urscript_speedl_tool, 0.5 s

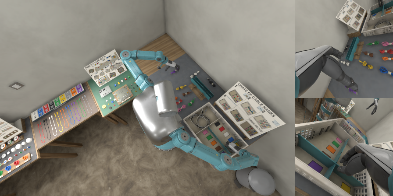R 479 1374 53, -4 100 3, -51 -5 86, 12, tips 15 33 124, 20 61 126, 4 60 125. L 38 1142 748, 0 100 0, -100 0 9, 96, tips 15 12 123, 21 -106 124, 4 -106 125. Base. Camera 1450, -16 91 38, 98 17 0

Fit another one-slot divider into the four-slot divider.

speedl(in_tool([0.016, 0.086, -0.158, 0.00, 0.00, 0.00]), a=5) # right
rq_move(221) # right
set_thumb([0.000, 0.000, 0.000]) # right
set_index([0.002, -0.001, 0.000]) # right
set_middle([0.000, 0.000, 0.000]) # right
speedl(in_tool([0.000, 0.000, 0.000, 0.00, 0.00, 0.00]), a=5) # left
rq_move(0) # left
set_thumb([0.000, 0.000, 0.000]) # left
set_index([0.000, 0.000, 0.000]) # left
set_middle([0.000, 0.000, 0.000]) # left
set_base([0.000, 0.000, 0.000])
